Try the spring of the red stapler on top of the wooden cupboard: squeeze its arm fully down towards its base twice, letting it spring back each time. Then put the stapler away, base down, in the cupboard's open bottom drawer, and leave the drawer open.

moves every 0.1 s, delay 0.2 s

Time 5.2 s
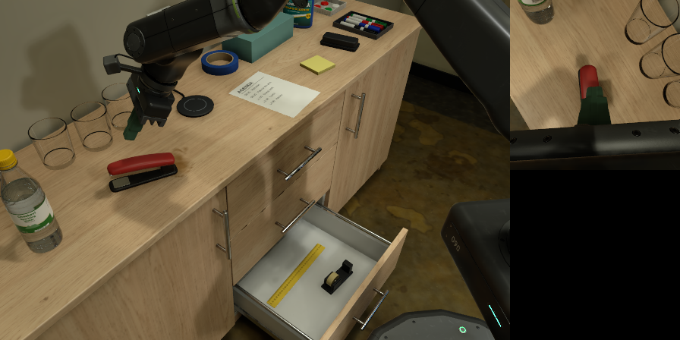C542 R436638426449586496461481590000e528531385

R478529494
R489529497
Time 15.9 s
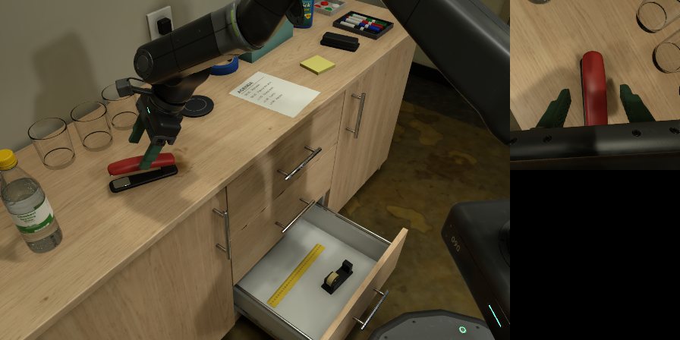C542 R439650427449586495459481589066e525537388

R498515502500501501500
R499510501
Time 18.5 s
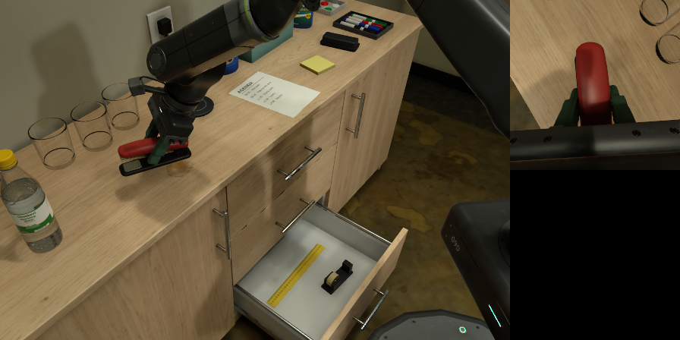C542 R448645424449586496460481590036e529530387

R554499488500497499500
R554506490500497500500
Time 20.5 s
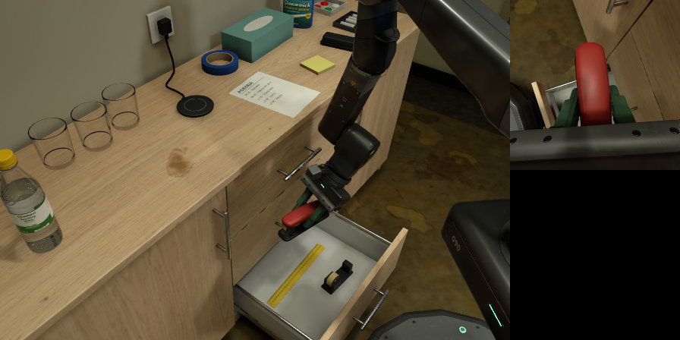C542 R529707431450586485443481580036e555560436

R509551514501498500500
R507551513500498500500
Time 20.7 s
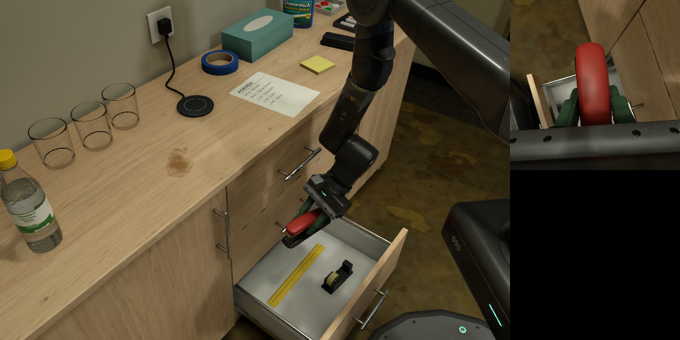C542 R531718434451586484441482579036e556570439

R504551511500498500500
R503551510501498500500
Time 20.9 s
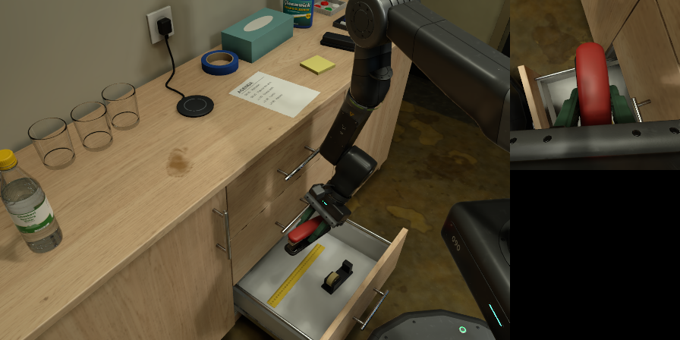C542 R533729437451586483440481578036e558582442

R502550507
R501547504
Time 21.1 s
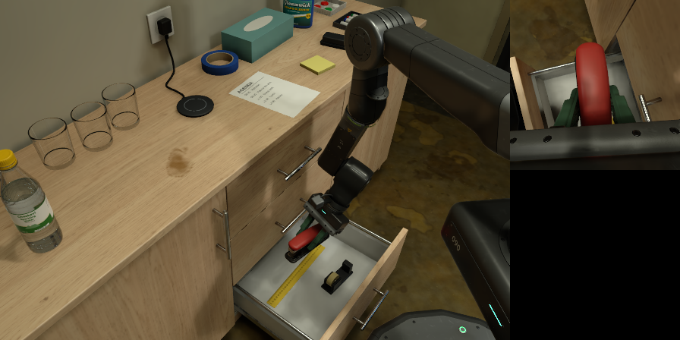C542 R534741440452586482438481577036e559593443

R501536502
R501523501
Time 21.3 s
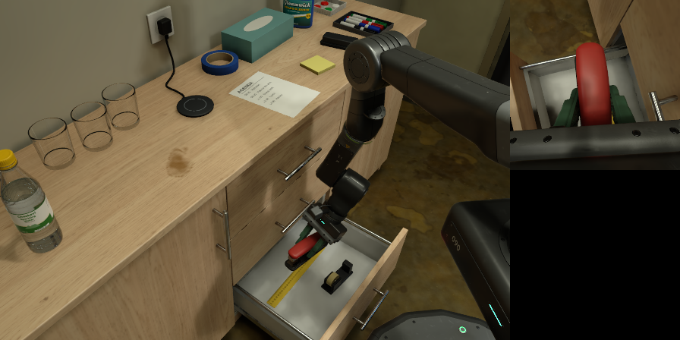C542 R534752441452586482438481576036e560605442

R500510500
hold
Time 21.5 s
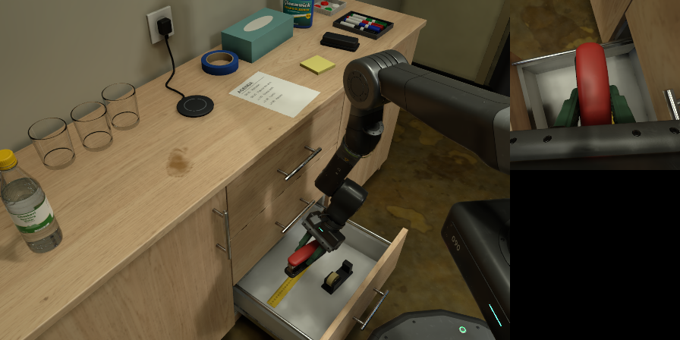C542 R534759441452586482438481576036e561614440

R500499500
hold
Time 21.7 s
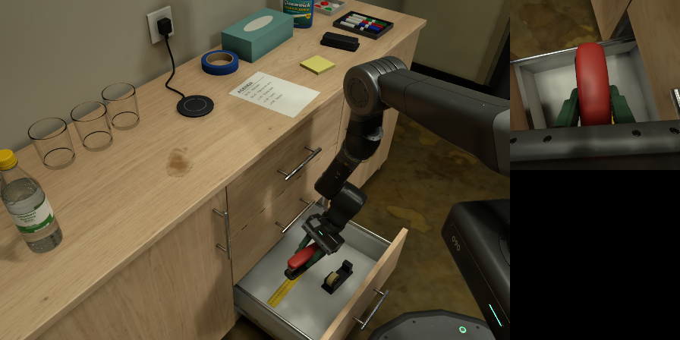C542 R534761441452586482438481576036e561617439

hold
R501501500
R501505500e500506500
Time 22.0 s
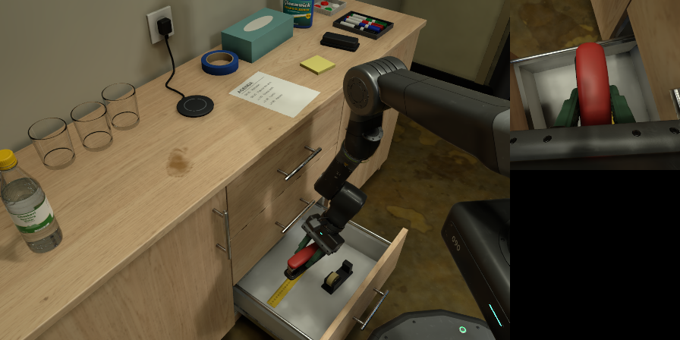C542 R534761441452586482438481576036e561617439

R500511499e500512500
R500516499e499517500
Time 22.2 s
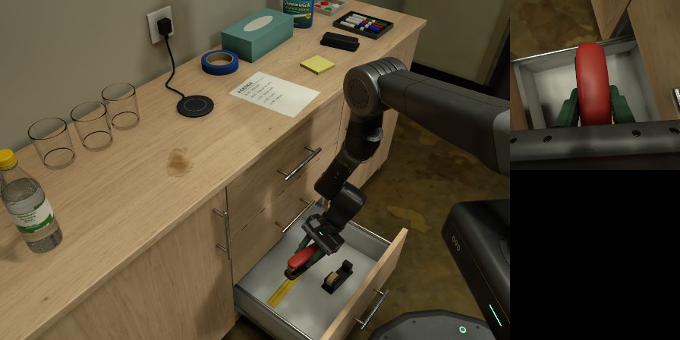C542 R534762441452586482438481576036e561617439

R500519500e500521500
R501523500e501525499
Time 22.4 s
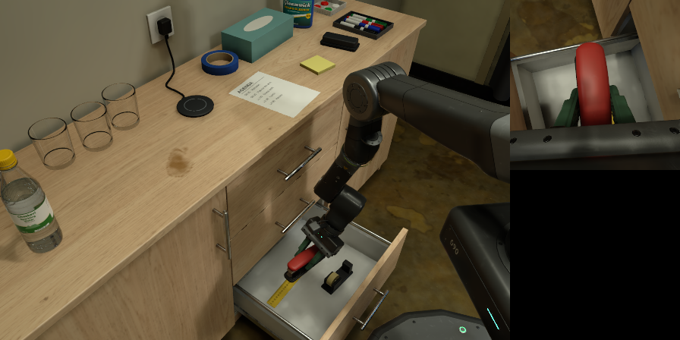C542 R534765441452586482438481576036e561620439

R501522500e500523499
R500521500e500522500
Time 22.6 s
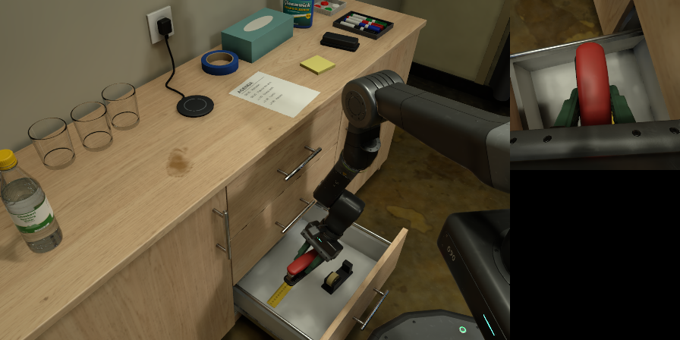C542 R534769441452586482438481576036e561624439

R500521500e500522500
R500521499e500522500
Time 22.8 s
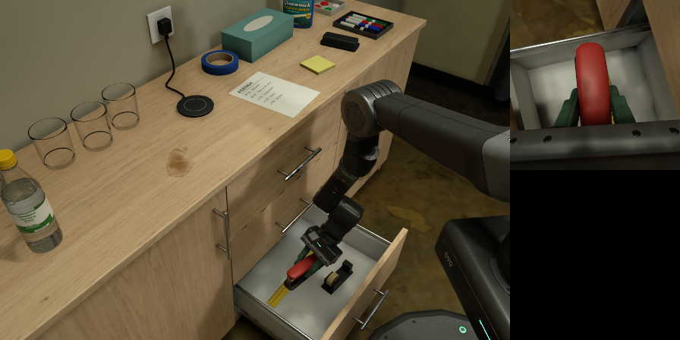C542 R534775441452586482438481576036e561630439

R500520500e500521500
R500518500e500519500
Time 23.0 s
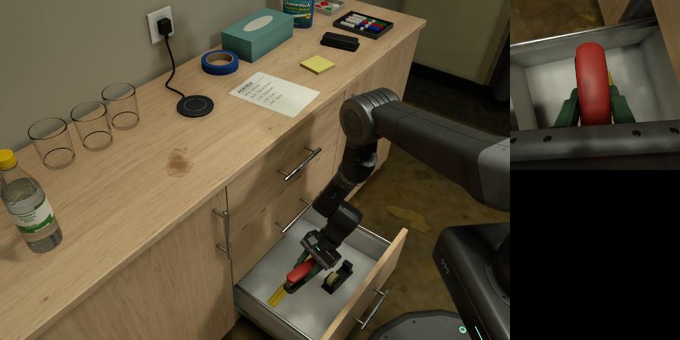C542 R534780441452586482438481576036e561634439

R500517500e500519500
R501518500e500519500
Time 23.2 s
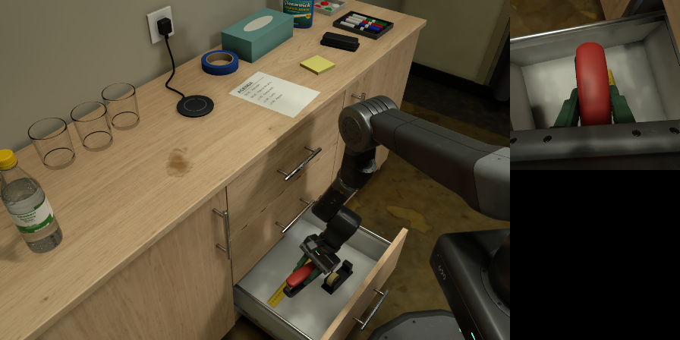C542 R534784441452586482438481576036e561639439

R501518500e500519500
R500516500e500517501
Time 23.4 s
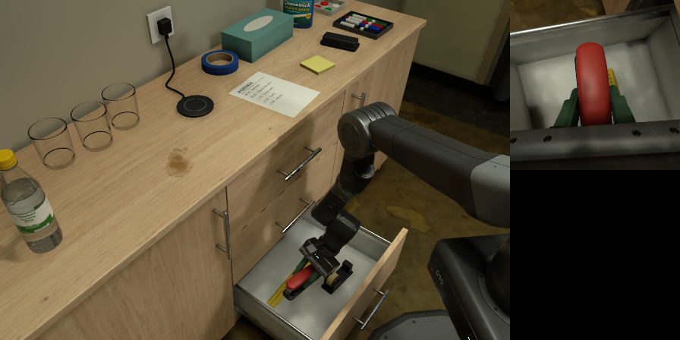C542 R534788441452586482438481576036e561643439

R500517500e499518501
R500521499e500522500
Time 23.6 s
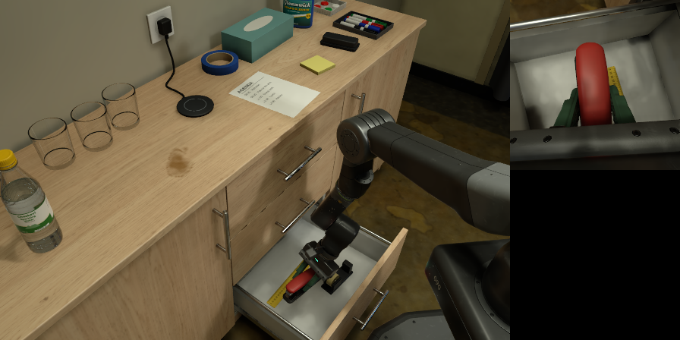C542 R534792441452586482438481576036e561647439

R501521499e500522500
R500521500e500522500
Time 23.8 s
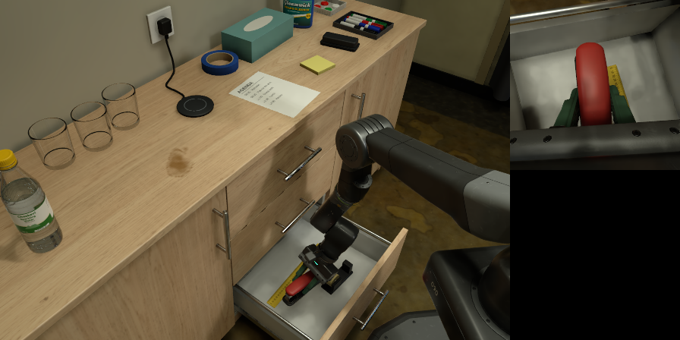C542 R534796441452586482438481576036e561651439

R500521501e500522500
R500520500e500521500
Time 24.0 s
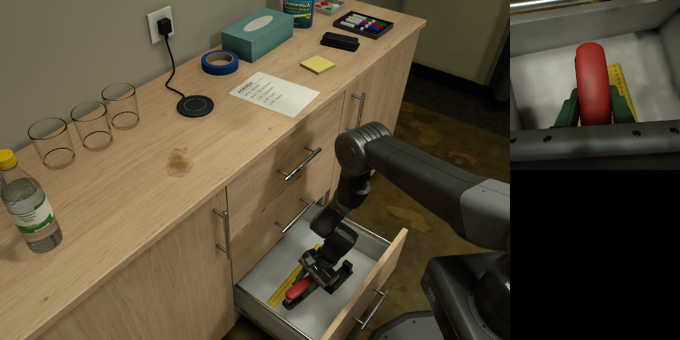C542 R534801441452586482438481576036e561656439

R501519500e500520500
R501519500e500520500
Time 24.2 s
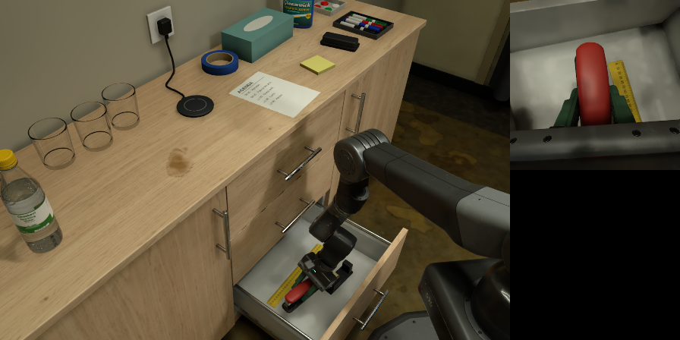C542 R534806441452586482438481576036e561661439

R500519500e500520500
R500518500e499519500
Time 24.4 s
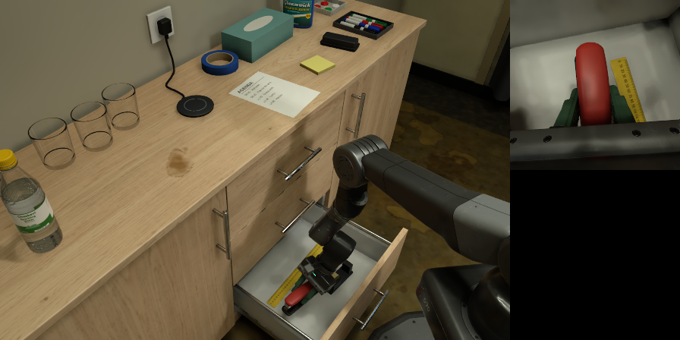C542 R534810441452586482438481576036e561665439

R500515500e499516501
R500511500e499512502
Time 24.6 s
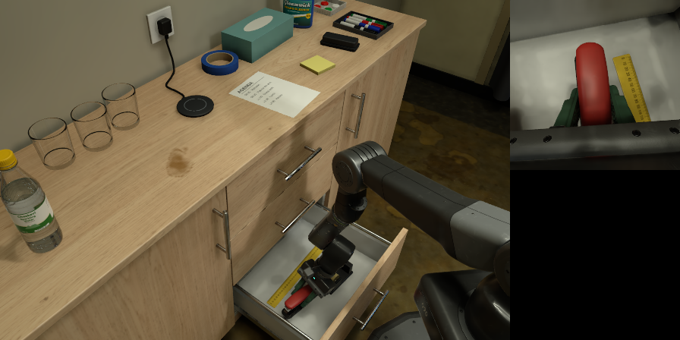C542 R534815441452586482438481576036e561670439

R500507500
hold
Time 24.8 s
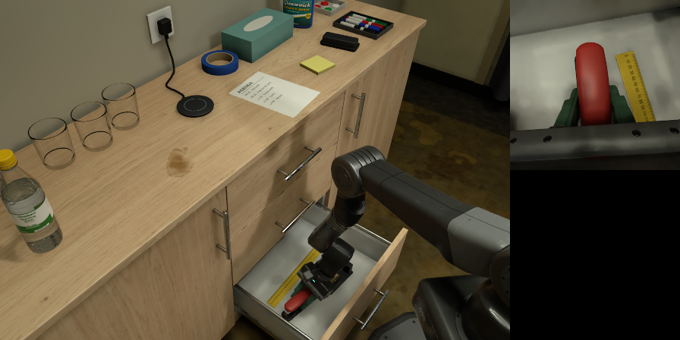C542 R534818441452586482438481576036e561673439

hold
hold
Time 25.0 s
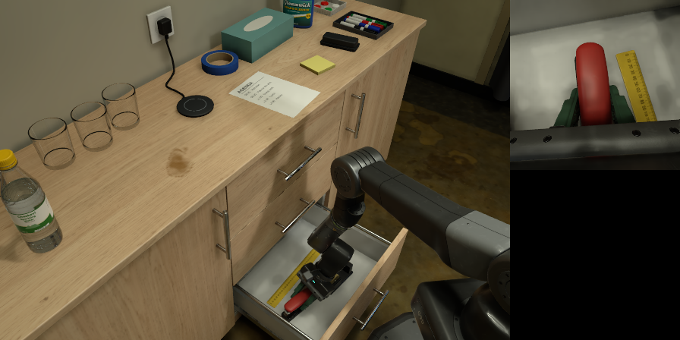C542 R534818441452586482438481576036e561674440

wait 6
R501503499501500500521
hold
hold
hold
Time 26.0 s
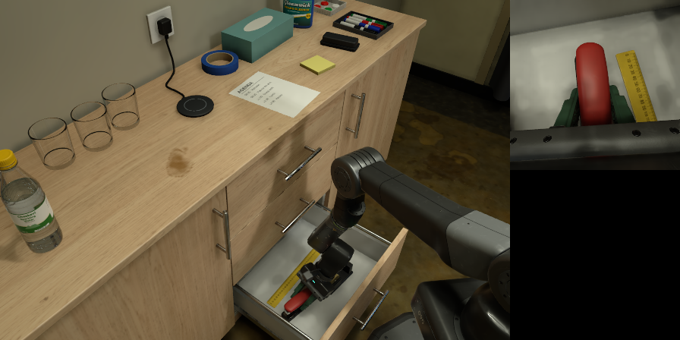C542 R534818441452586482438481576036e561675440

hold
hold
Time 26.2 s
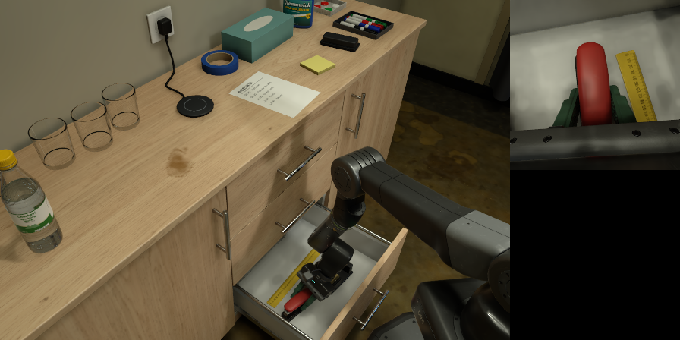C542 R534819441452586482438481576048e561675439

hold
R500495499
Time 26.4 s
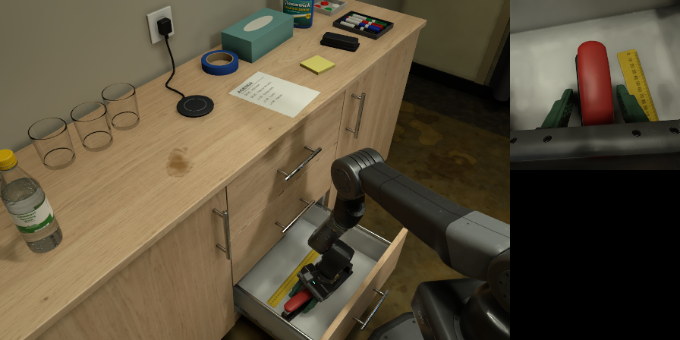C542 R534819441452586482438481576057e561675439

R501488498
R503475497
R504463497
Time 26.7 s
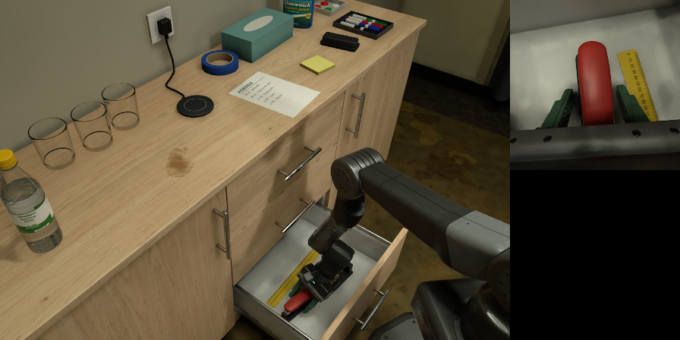C542 R534819441452586482438481576057e561674440

R503455497
R502451496
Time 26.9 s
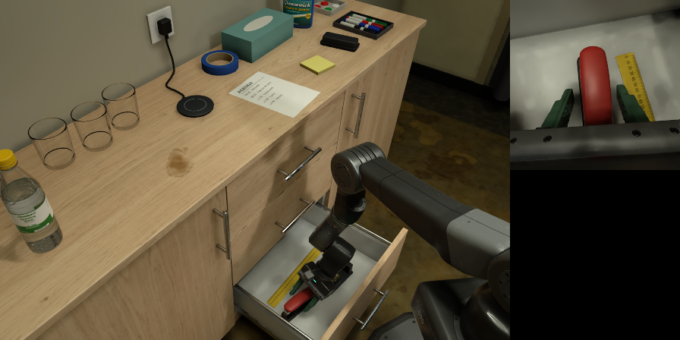C542 R535814440452586483438481576057e561670441

R501450497
R501450498
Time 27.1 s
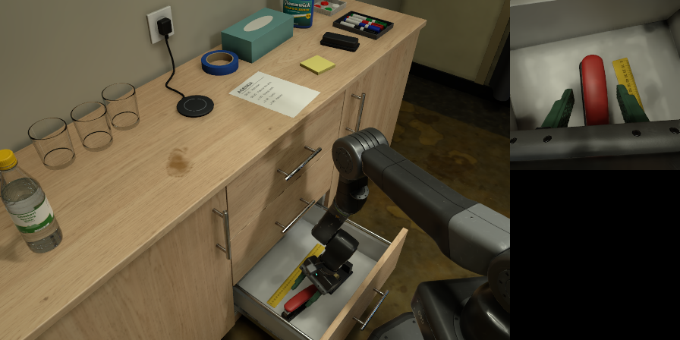C542 R536805440452586483438481576057e561660443

R501451499
R500453500
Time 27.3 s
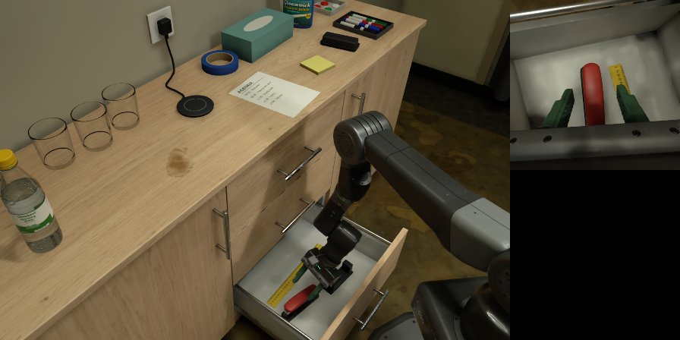C542 R536794439452586483438481576057e560649444

R500463500
R500475499
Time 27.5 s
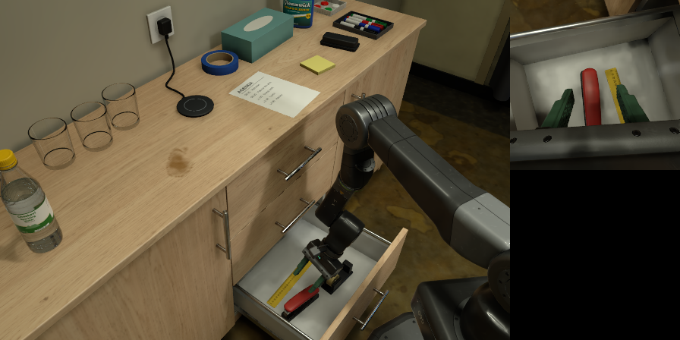C542 R536783439452586483438481576057e561639443

R500487499
hold
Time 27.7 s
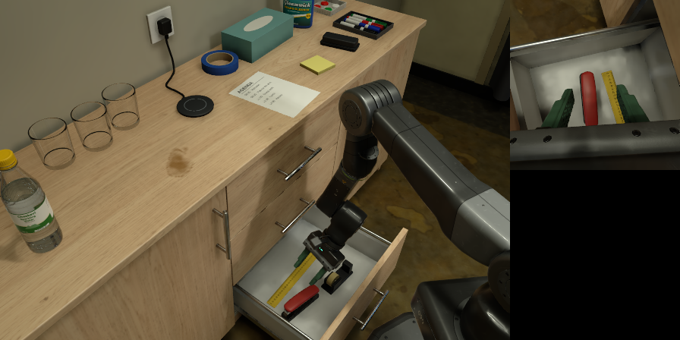C542 R536775439452586483438481576057e561630443

hold
hold
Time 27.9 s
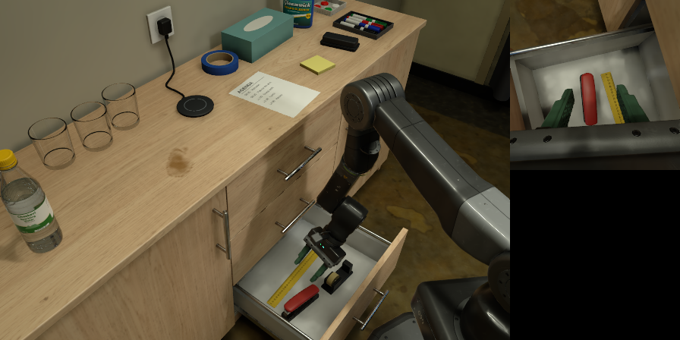C542 R536772439452586483438481576057e561627442

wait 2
R499500500
hold
R500500500
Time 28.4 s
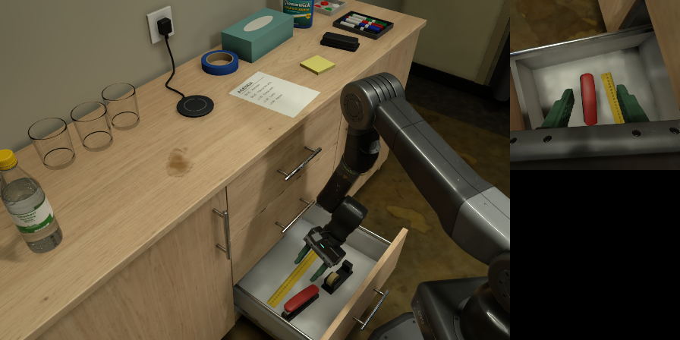C542 R536772439452586482438481576057e561627442

hold
hold
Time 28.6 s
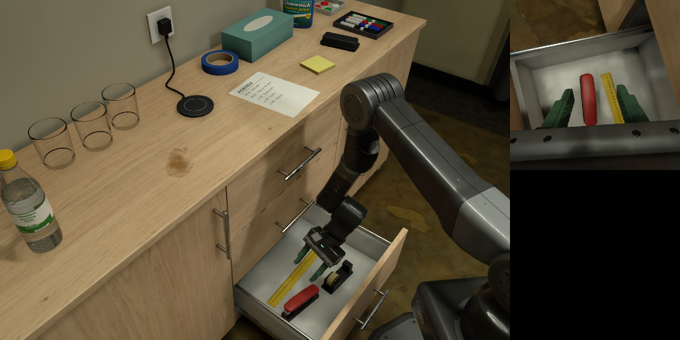C542 R536772439452586482438481576057e561627442

hold
hold
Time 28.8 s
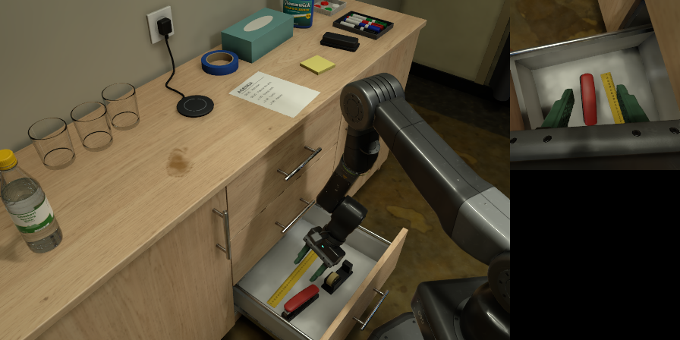C542 R536772439452586482438481576057e561627442

hold
hold
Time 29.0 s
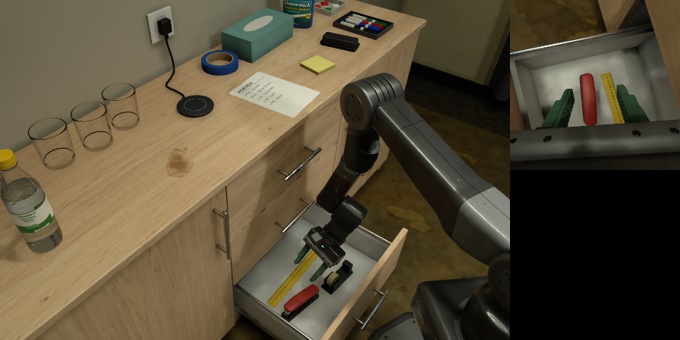C542 R536772439452586482438481576057e561627442

hold
hold
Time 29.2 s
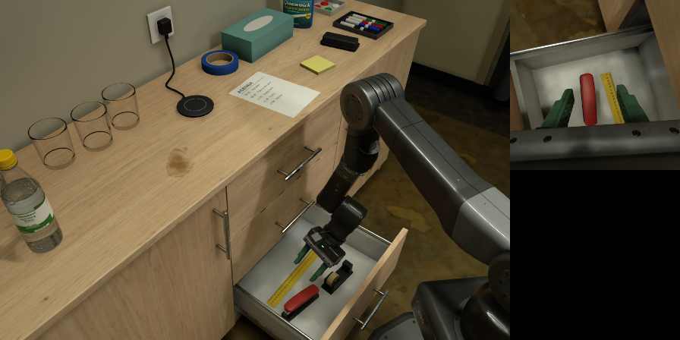C542 R536772439452586482438481576057e561627442

done
